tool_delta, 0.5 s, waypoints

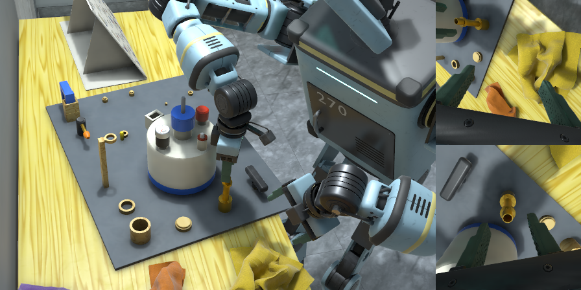R 80 941 969, -1 100 0, -19 0 -98, 52. L 192 881 770, -32 85 41, 53 53 -67, 90. Base. Camera 1911, 4 67 74, 100 -6 0

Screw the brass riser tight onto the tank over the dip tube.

R501498600500501500500 L500500500 B500500500
